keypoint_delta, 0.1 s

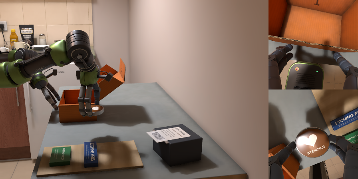R -149 331 948, 3 100 0, -23 0 -97, 77, tips 0 -50 145, 12 44 147, -12 45 146. L -342 390 1180, 49 87 7, 22 -4 -97, 100, tips 0 59 145, 12 -58 146, -12 -58 147. Base. Camera 444, 0 27 96, 100 0 0

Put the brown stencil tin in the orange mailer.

R445491545500498487506500516t500511500i500491499m500491499 L500500500501500496499500505t500500500i500500500m500500500 B500500500
